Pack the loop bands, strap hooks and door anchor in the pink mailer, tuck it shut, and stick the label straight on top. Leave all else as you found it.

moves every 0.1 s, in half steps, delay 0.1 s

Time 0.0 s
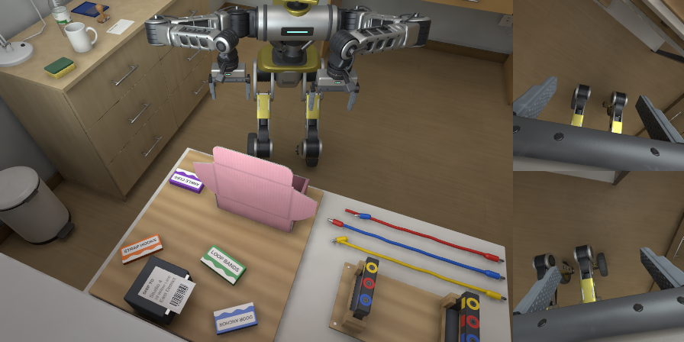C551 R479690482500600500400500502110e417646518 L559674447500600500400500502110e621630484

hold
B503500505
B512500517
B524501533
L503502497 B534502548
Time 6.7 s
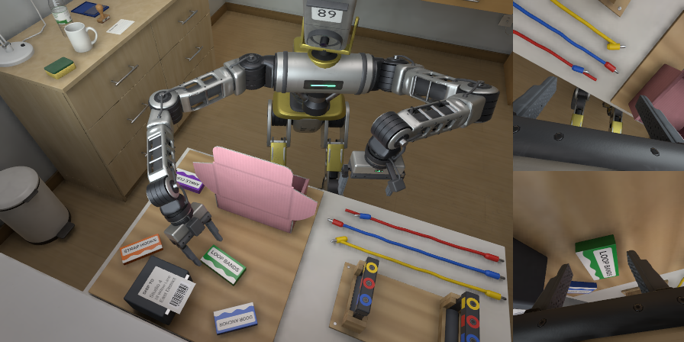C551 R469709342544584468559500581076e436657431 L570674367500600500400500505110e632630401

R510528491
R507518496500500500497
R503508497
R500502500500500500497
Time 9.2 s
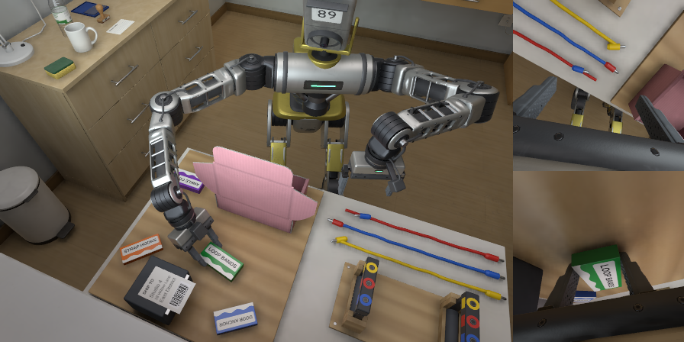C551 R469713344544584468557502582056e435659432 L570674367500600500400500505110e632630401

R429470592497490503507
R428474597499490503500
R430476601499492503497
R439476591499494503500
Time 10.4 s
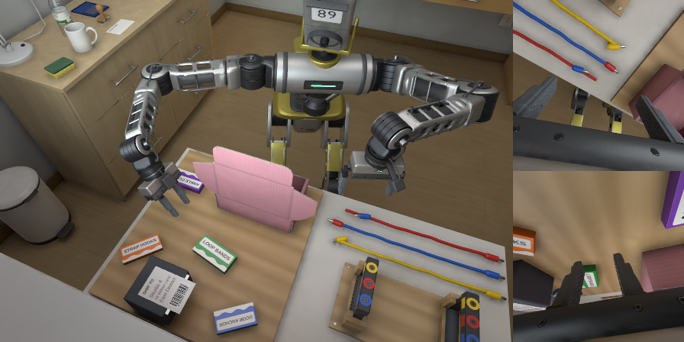C551 R447703374544584468548507587041e424656463 L570674367500600500400500505110e632630401

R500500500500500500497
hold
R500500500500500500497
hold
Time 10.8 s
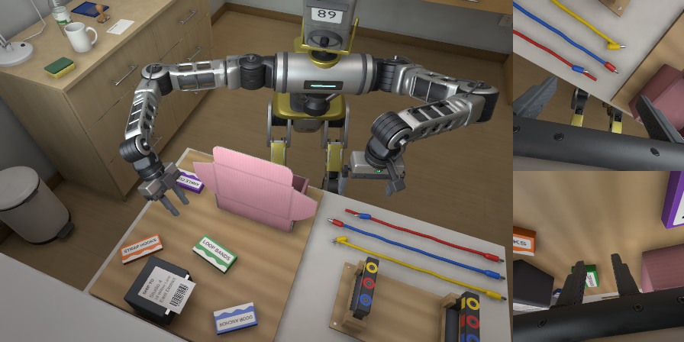C551 R447703374544584469548507587035e424656463 L570674367500600500400500505110e632630401

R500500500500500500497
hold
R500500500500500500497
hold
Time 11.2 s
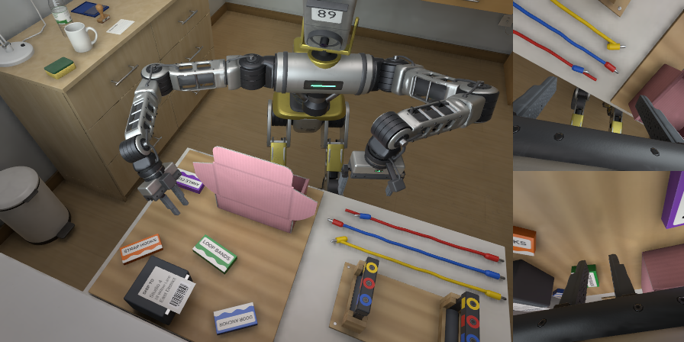C551 R447703374544584469548507587029e424656463 L570674367500600500400500505110e632630401

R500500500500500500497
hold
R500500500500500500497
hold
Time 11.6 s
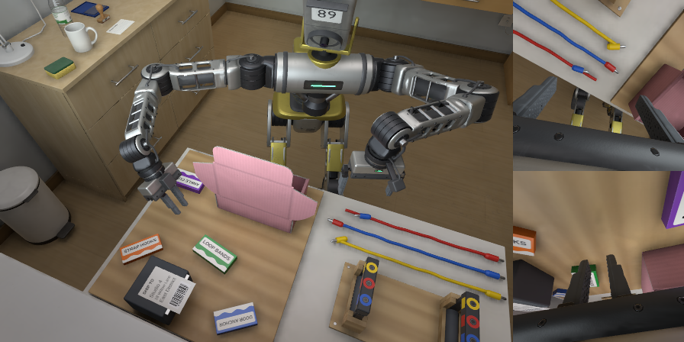C551 R447703374544584469548507587023e424656463 L570674367500600500400500505110e632630401

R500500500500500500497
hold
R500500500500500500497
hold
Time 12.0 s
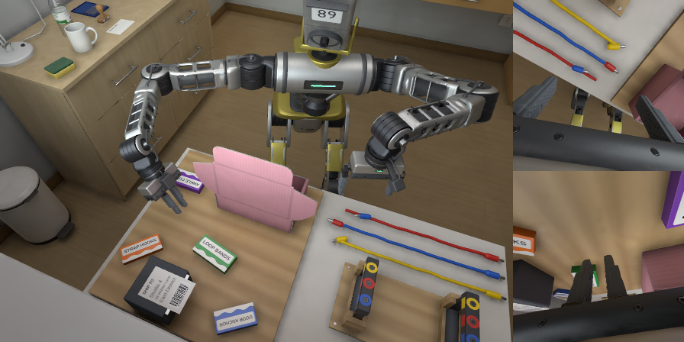C551 R447703374544584469548507587017e424656463 L570674367500600500400500505110e632630401

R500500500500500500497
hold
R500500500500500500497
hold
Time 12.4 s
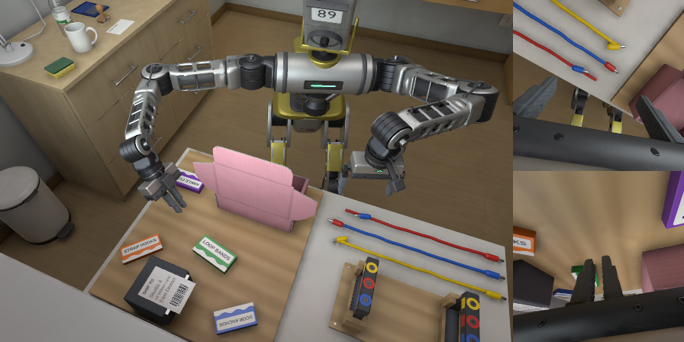C551 R447703374544584469548507587011e424656463 L570674367500600500400500505110e632630401

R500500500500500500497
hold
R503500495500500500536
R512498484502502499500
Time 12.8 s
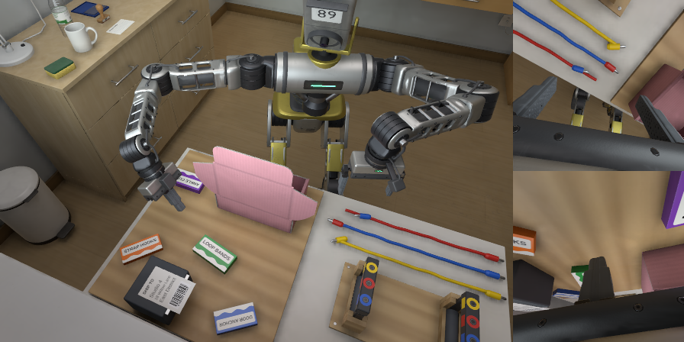C551 R447703374544584469548507587000e424656463 L570674367500600500400500505110e632630401

R524496465503506497540
R542496440503508497530
R551496424505510496520
R556494419505512496500
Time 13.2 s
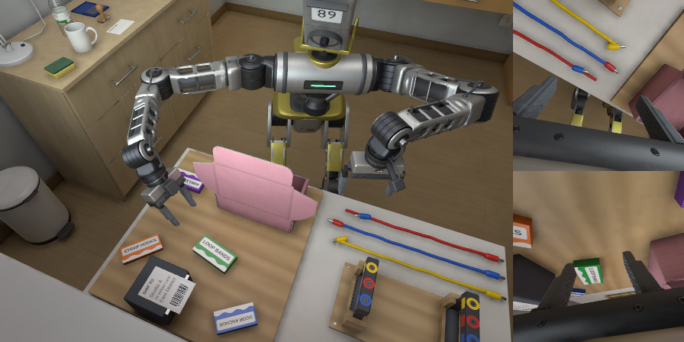C551 R452703366544584469551505586066e425657456 L570674367500600500400500505110e632630401

R550492427505512496500
R537494446503508497500
R523496467
R510498484
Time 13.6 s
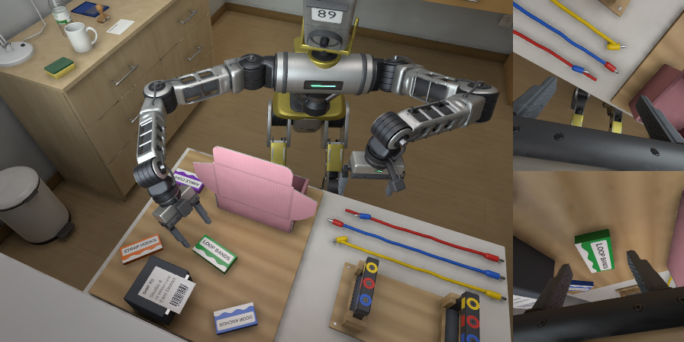C551 R462702351544584469558500582076e430657440 L570674367500600500400500505110e632630401

hold
hold
hold
R504508499500502500500
R507520496
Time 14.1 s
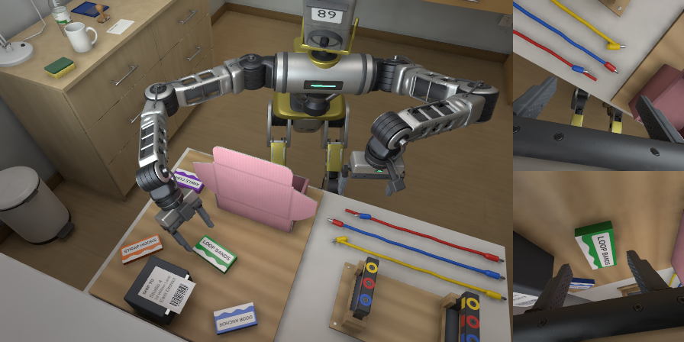C551 R463701349544584468558500581076e431657439 L570674367500600500400500505110e632630401

R512534492
R515544489
R517546488
R516542491
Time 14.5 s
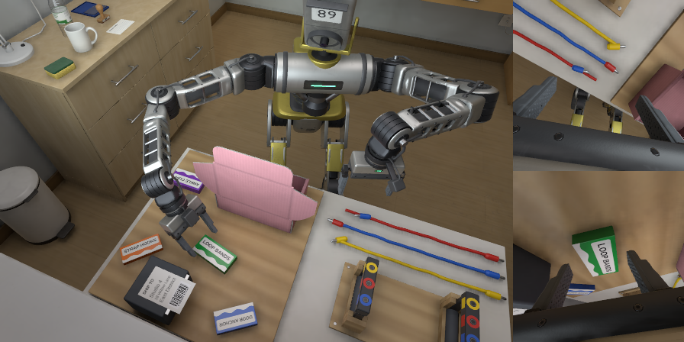C551 R466708348544584468559500581076e432659437 L570674367500600500400500505110e632630401

R510528492
R507518496500502500497
hold
hold
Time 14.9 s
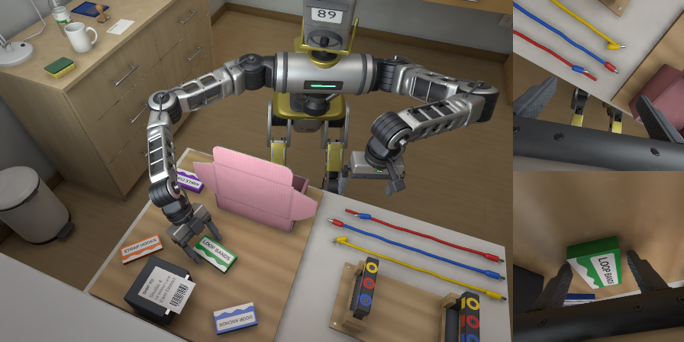C551 R468714346544584468559500581076e434661435 L570674367500600500400500505110e632630401

hold
R500500500500500500497
hold
R500500500500500500497
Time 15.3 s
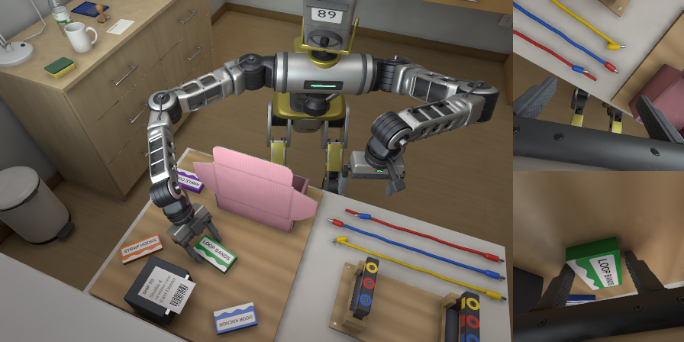C551 R468714346544584468559500580070e434661435 L570674367500600500400500505110e632630401

hold
R500500500500500500497
hold
R500500500500500500497
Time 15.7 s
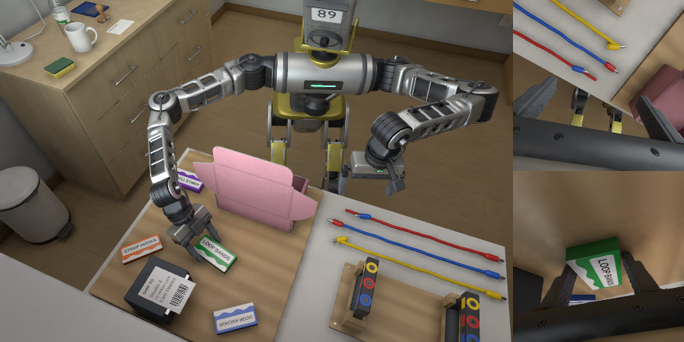C551 R468714346544584468559500580064e434661435 L570674367500600500400500505110e632630401

hold
R500500500500500500497
hold
R500500500500500500497
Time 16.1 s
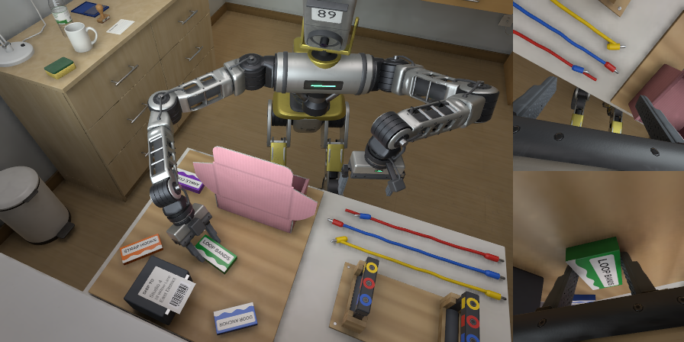C551 R468714346544584468559500580058e434661435 L570674367500600500400500505110e632630401

hold
R500500500500500500497
hold
R500500500500500500497
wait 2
R488492516498496501500
